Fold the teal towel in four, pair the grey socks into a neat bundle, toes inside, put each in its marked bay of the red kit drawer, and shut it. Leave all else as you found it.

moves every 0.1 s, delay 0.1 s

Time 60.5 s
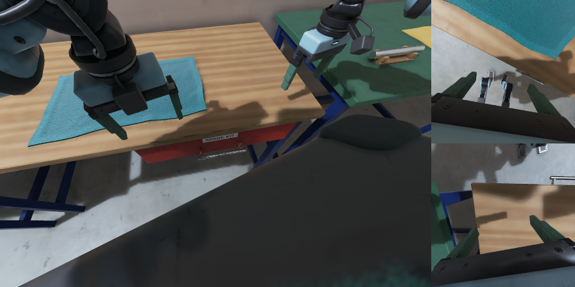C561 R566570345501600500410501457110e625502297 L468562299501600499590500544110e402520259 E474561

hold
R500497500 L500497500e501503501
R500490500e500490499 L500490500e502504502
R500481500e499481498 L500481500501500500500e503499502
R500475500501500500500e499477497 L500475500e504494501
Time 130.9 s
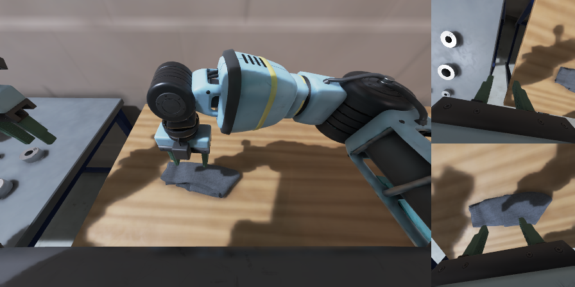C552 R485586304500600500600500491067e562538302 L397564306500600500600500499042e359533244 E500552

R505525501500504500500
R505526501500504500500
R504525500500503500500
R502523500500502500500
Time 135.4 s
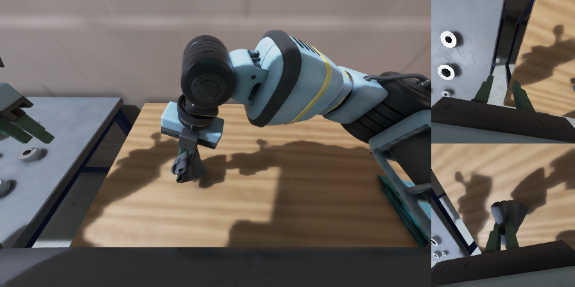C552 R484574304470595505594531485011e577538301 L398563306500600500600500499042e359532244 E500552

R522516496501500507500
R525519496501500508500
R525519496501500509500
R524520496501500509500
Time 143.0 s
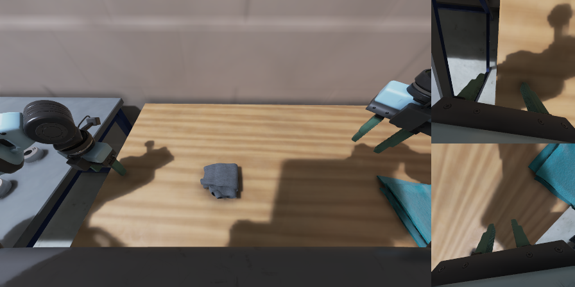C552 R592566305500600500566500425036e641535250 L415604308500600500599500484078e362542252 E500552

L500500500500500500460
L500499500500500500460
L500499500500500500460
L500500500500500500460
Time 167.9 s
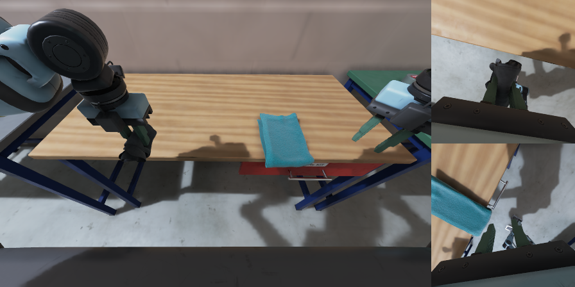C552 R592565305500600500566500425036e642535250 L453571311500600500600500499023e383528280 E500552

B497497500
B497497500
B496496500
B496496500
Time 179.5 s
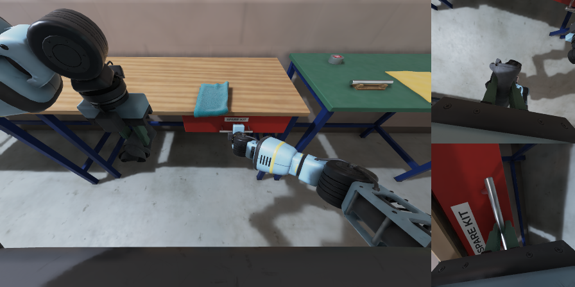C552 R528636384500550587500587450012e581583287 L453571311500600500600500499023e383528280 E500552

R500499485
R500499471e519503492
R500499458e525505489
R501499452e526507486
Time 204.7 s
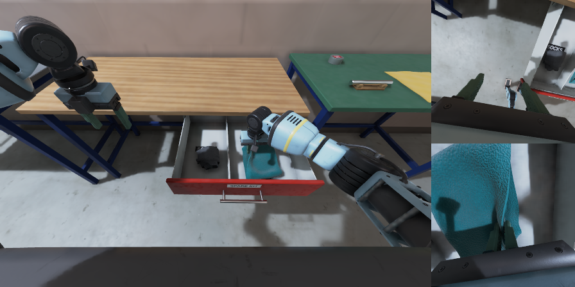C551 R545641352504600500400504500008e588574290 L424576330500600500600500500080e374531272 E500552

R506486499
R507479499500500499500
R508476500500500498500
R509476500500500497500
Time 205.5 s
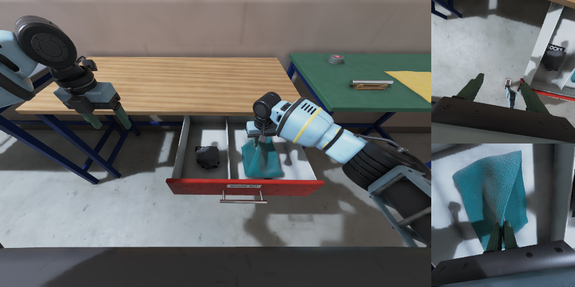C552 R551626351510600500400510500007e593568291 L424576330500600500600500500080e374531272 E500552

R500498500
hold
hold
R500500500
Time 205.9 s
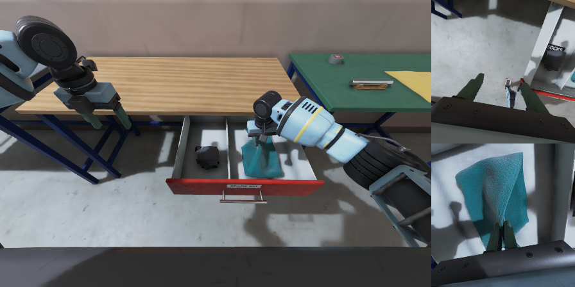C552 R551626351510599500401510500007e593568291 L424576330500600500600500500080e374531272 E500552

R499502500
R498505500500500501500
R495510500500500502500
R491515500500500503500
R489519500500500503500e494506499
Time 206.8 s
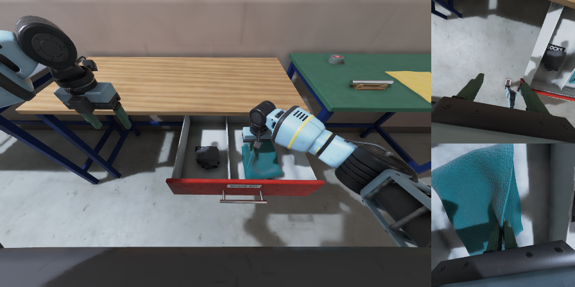C552 R545638351502600500400502500007e589574290 L424576330500600500600500500080e374531272 E500552

R498510500
R499507500
hold
R499502499500500500515
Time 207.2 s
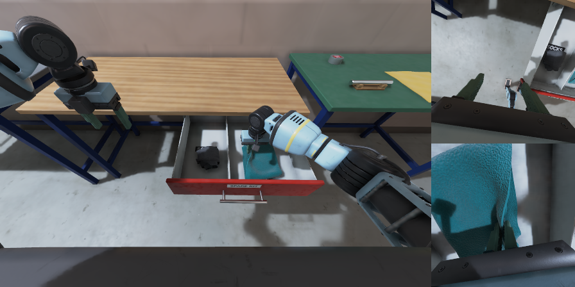C551 R544641352500600500400500500007e588575290 L424576330500600500600500500080e374531272 E500552

R498501499
R497501499500500501523
R497500500
R498499499500500500517
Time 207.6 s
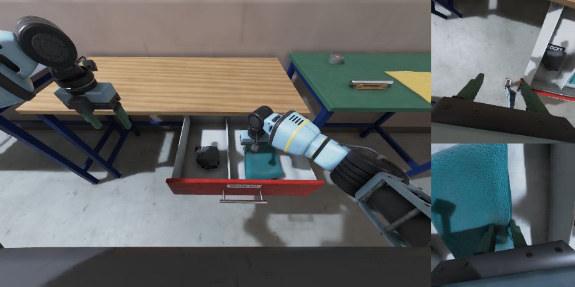C552 R543641351500600500400500500040e588575290 L424576330500600500600500500080e374531272 E500552

R499496499
R503492499
R506486498
R507484497
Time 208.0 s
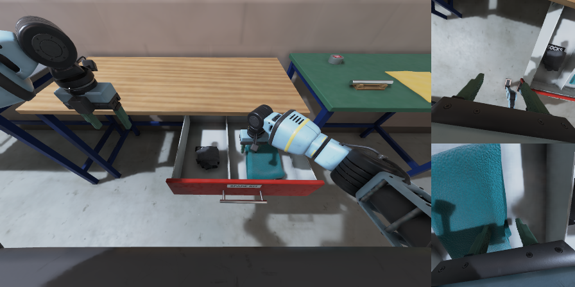C552 R543638351500600500400500500053e590574289 L424576330500600500600500500080e374531272 E500552

R506488498
R504493499
hold
hold
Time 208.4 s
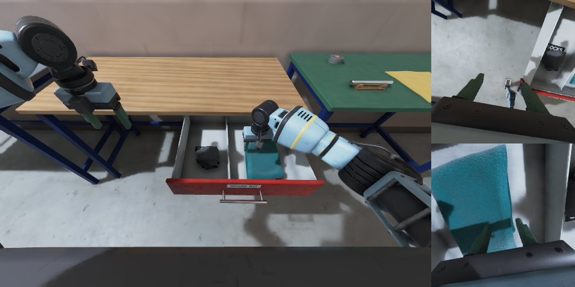C552 R545633350500600500400500500053e592573289 L424576330500600500600500500080e374531272 E500552

hold
R501502502
R503503504
R507506506
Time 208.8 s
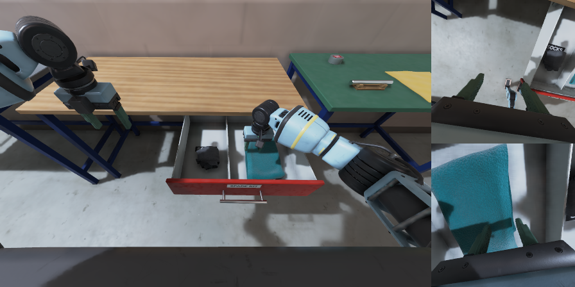C552 R546634351500600500400500500053e592573289 L424576330500600500600500500080e374531272 E500552

R509509507
R509513507
R508514506
R505515504
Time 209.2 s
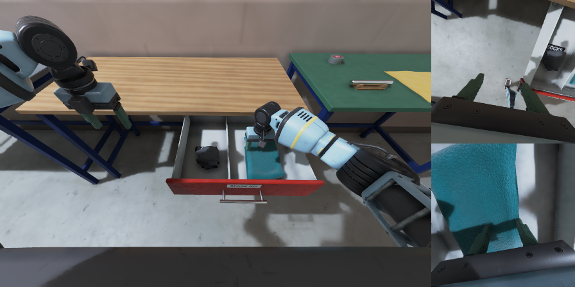C552 R550639354500600500400500500053e591574289 L424576330500600500600500500080e374531272 E500552

R502513502
R500510500
R500509500
R501509500500500500490
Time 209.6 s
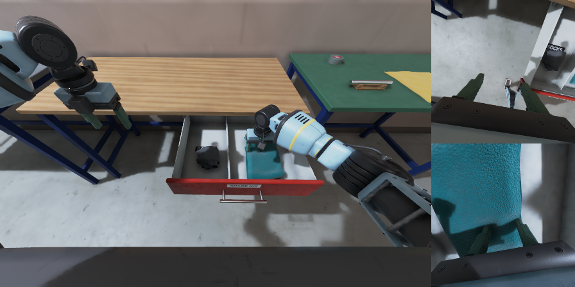C551 R550642355500600500400500500053e589575290 L424576330500600500600500500080e374531272 E500552

R501508500500500500490
R500508499499500500490
R500508499499500501490
R500508499500500501490
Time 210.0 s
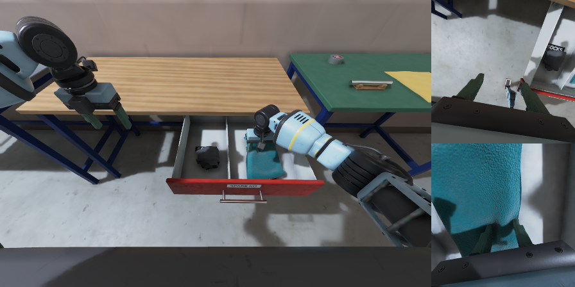C551 R550642355500600500400500500036e589575290 L424576330500600500600500500080e374531272 E500552

R500508499500500500490
R500508498499500500490
R500508498499500501490
R500508498499500501490
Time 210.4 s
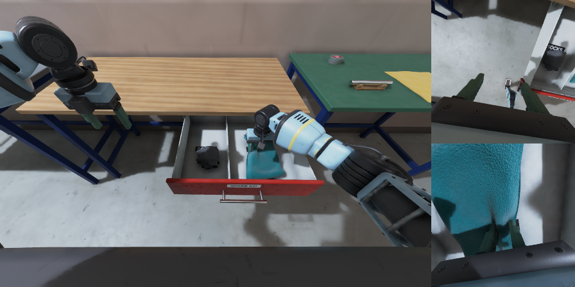C551 R550642355500600500400500500020e589575290 L424576330500600500600500500080e374531272 E500552

R500508499499500500490
R500508499500500500491
R500508498500500500492
R500507498499500500493
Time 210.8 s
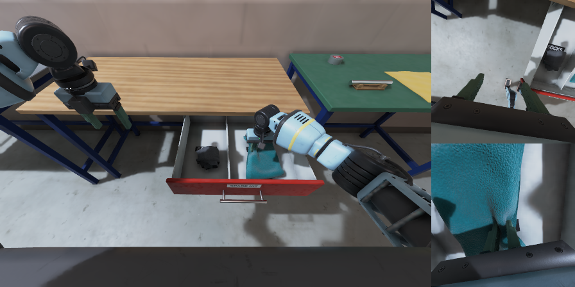C551 R550642355500600501400500500014e589575290 L424576330500600500600500500080e374531272 E500552

R501504499499500500493e501498501
R501499499500500501493
R503492499500500501493
R504484499
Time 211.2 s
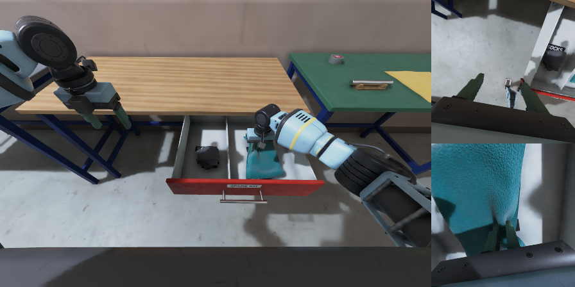C552 R551639354500600500400500500013e591573289 L424576330500600500600500500080e374531271 E500552

R504479499
R505478500
R506480500
R505484500
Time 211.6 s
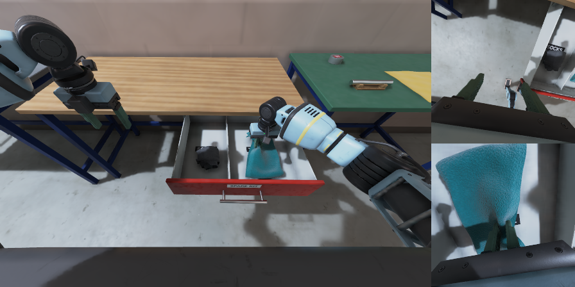C552 R553631354500600500400500500013e595570289 L424576330500600500600500500080e374531272 E500552

R504489500
R502494500
hold
R500500500
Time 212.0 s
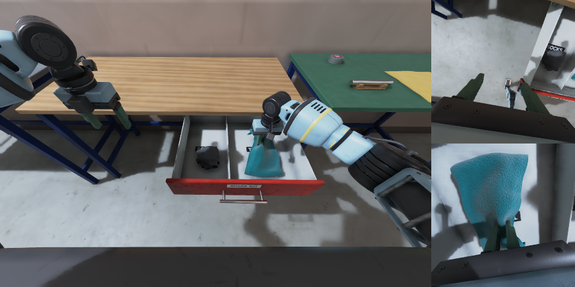C552 R554628354500600500400500500013e596569289 L424576330500600500600500500080e374531272 E500552

hold
hold
hold
hold
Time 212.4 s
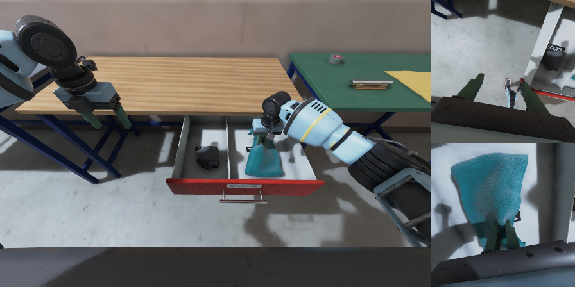C552 R554628354500600500400500500013e596569289 L424576330500600500600500500080e374531272 E500552

hold
R499500500501500501500
R498501501504500503500
R497502502507500506500
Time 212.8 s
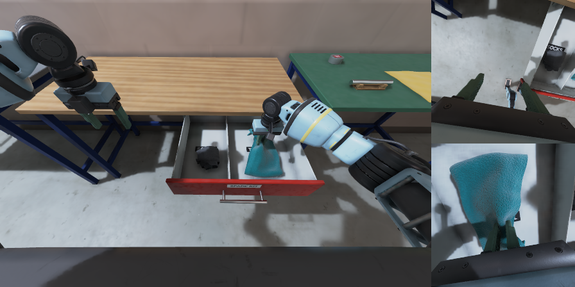C552 R554628354498600503400498500013e597569289 L424576330500600500600500500080e374531271 E500552

R495503502510500509500
R494503502512500510500
R493502502513500511500
R493502502513500512500e520508483
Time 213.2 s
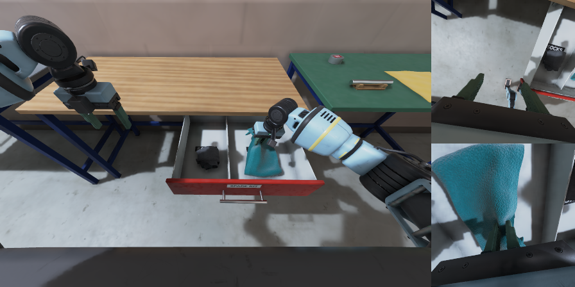C552 R551629355485597519401485498013e605574282 L424576330500600500600500500080e374531272 E500552

R493502503513500512500
R494502502512500511500
R494502502511500510500
R496501502508500507500
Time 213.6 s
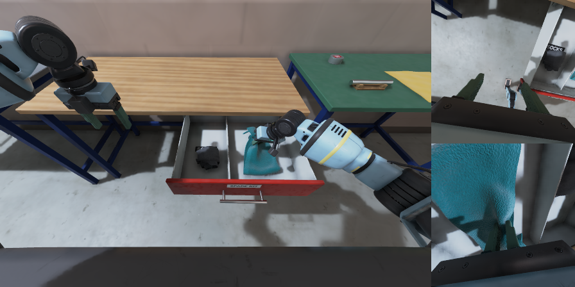C552 R549630356470588536405470494012e611577275 L424576330500600500600500500080e374531272 E500552

R498500501505500505500
hold
R499500500501500501500
hold
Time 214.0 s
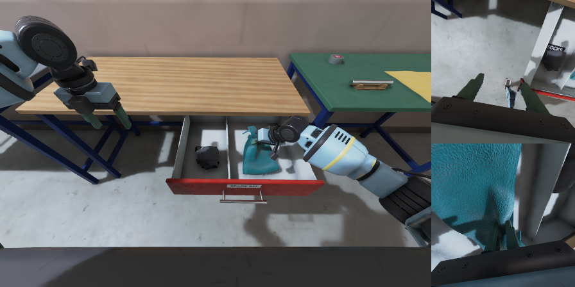C552 R548630357467585540406466493012e613579273 L424576330500600500600500500080e374531272 E500552

hold
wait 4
R500502501
R499505502
R498509504
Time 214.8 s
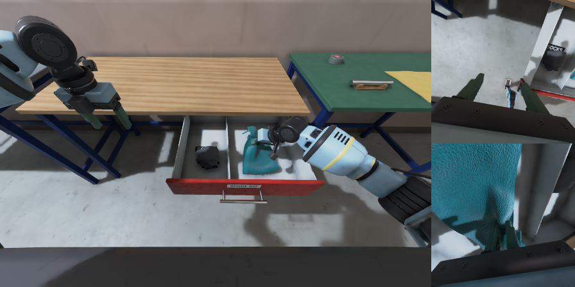C552 R548632357467585540406466493012e612579274 L424576330500600500600500500080e374531272 E500552

R498512505
R499514505
R499514503499500500500
R500512499498500498500
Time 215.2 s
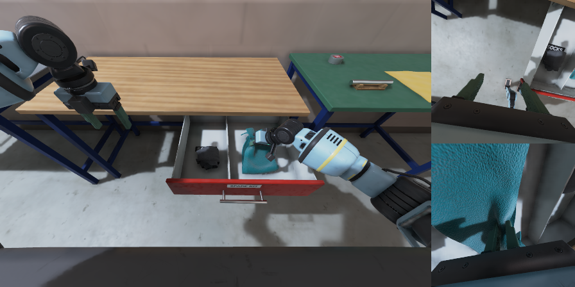C552 R547637359467586539406467493012e609581274 L424576330500600500600500500080e374531272 E500552

R503510494496500496500
R505508489493500494500
R506506486491500493500
R506506485489500491500
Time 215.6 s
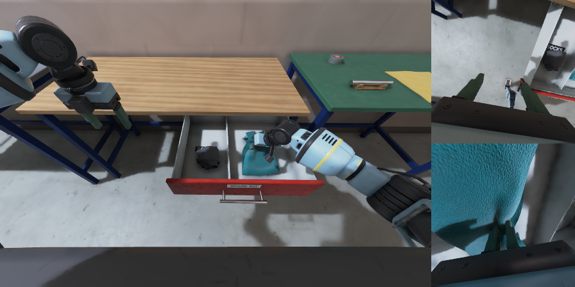C552 R549640355474591532404474496012e608581276 L424576330500600500600500500080e374531272 E500552

R506505485489500491500
R505504488491500493500
R504504492494500495500
hold
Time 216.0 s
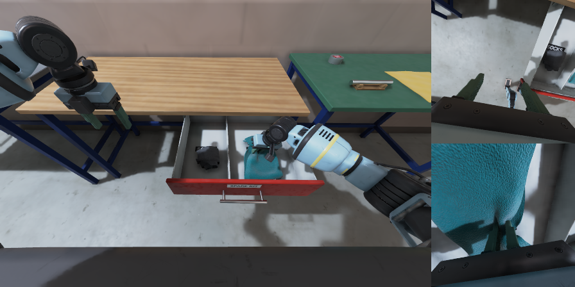C552 R551640351483596520402483498012e606579278 L424576330500600500600500500080e374531272 E500552

hold
hold
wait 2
R501504499495500496500
R501505498492500493500
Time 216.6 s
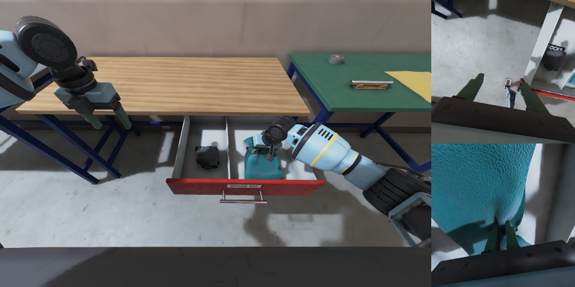C551 R551640351486598516401486499012e605579280 L424576330500600500600500500080e374531272 E500552

R501505498491500492500
R501505498491500492500
R501505498493501494500
R501505499496501496514
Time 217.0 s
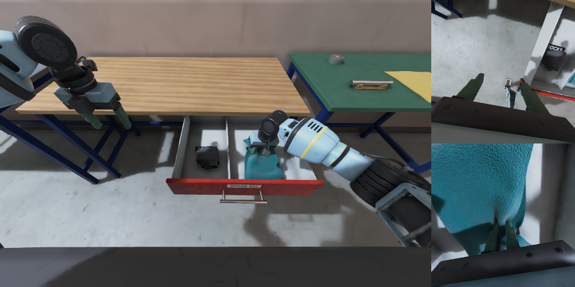C552 R551641350494600507400494500012e598577284 L424576330500600500600500500080e374531272 E500552

R501505499497500497500
R502504499497500497529
R502504499497500497500
R501504499497500498512
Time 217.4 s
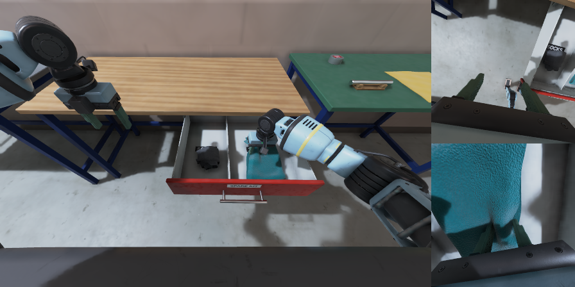C552 R551641350498600503400498500048e596576286 L424576330500600500600500500080e374531272 E500552

R501504499497500498500
R502503500
R502499499
R501494498499500500500e503494502
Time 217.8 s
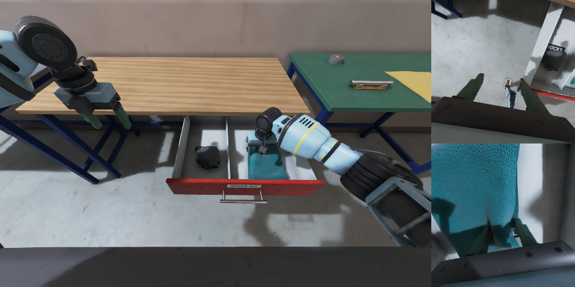C552 R551640350500600501400500500052e594576287 L424576330500600500600500500080e374531272 E500552

R501486498
R501477498
R500472497
R499473497
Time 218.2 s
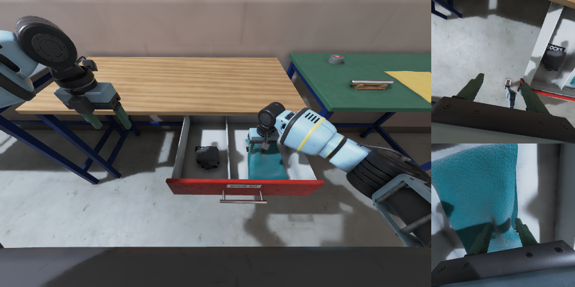C552 R551632349500600500400500500052e597572288 L424576330500600500600500500080e374531272 E500552

R500480497
R500488499
R500495500
R500498500
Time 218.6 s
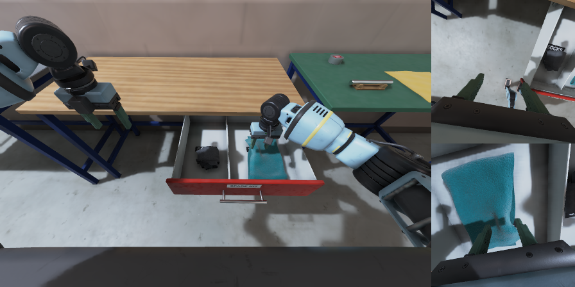C552 R551626348500600500400500500052e599570288 L424576330500600500600500500080e374531272 E500552

hold
hold
R503507502
R507515505500500500494
R510522508
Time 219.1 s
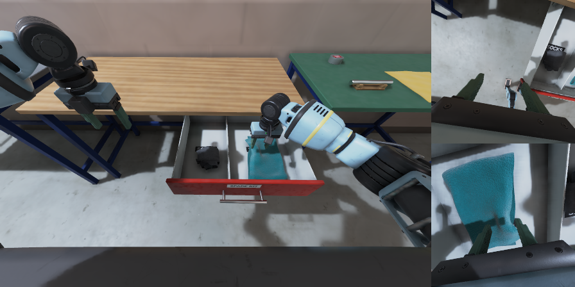C552 R552628349500600500400500500050e598571288 L424576330500600500600500500080e374531272 E500552

R511524509
R508524507
R504522503
R501517501
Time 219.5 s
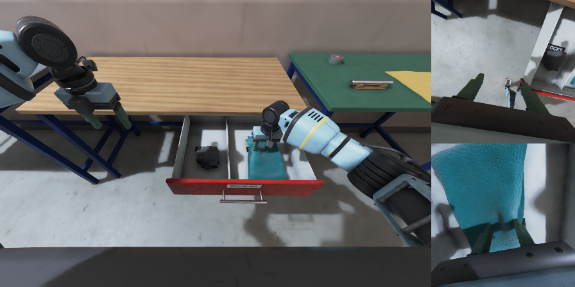C552 R556639352500600500400500500046e596574287 L424576330500600500600500500080e374531272 E500552

R500513500500500500506
R500508500
R499506500500500500515
hold
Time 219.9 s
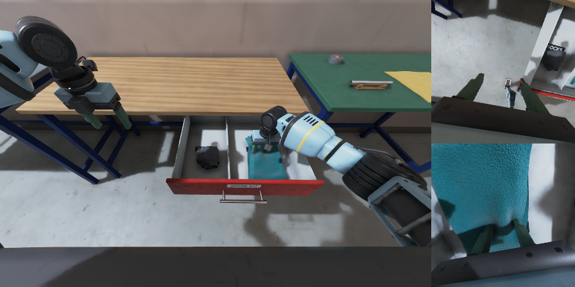C551 R556641352500600500400500500046e595575287 L424576330500600500600500500080e374531272 E500552

R498505499500500500524
R498505499
R499505499500500500507
R499504499
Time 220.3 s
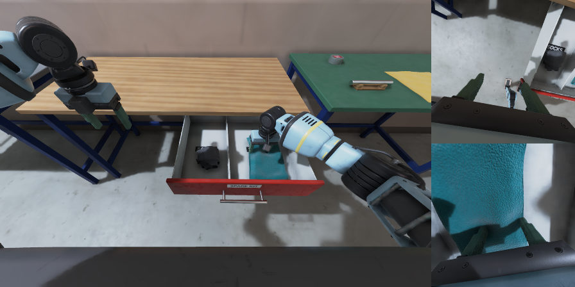C551 R554641352500600500400500500075e594575287 L424576330500600500600500500080e374531272 E500552

R499504499
R499500498
R499494497e505495501
R499484495
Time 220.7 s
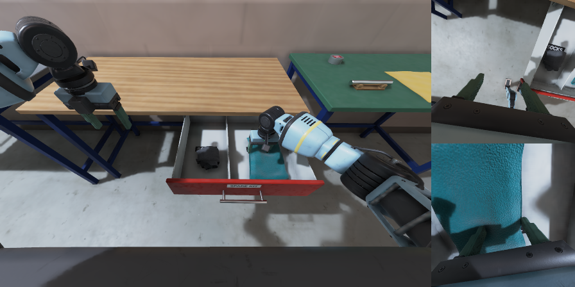C552 R554641352501600501400501500076e595574287 L424576330500600500600500500080e374531272 E500552

R499474494
R497470492500497500500
R496473489499494500491
R494478486499489500500
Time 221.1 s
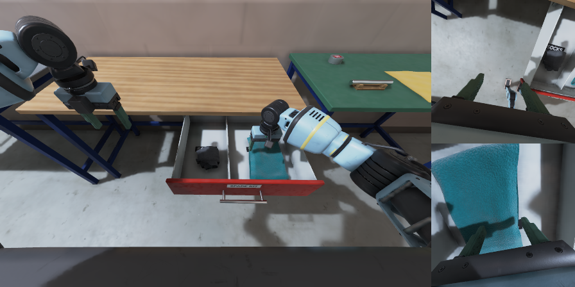C552 R553629348500600500400500496071e599570287 L424576330500600500600500500080e374531272 E500552

R493482484500485500489
R492484482500483500500
R492485481500482500493
R491485482500482500500
